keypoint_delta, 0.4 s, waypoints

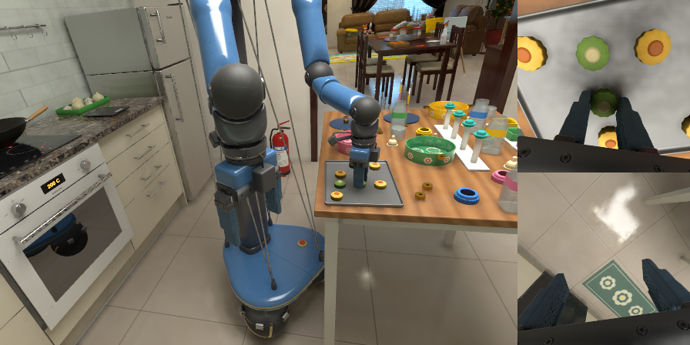R -40 319 412, 0 100 0, 68 0 73, 94. L 266 494 792, 0 100 0, 52 0 85, 34. Base. Camera 519, -5 48 88, 99 10 0

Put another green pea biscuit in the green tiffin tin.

R500500500 L532458525502500493500500505 B500500500
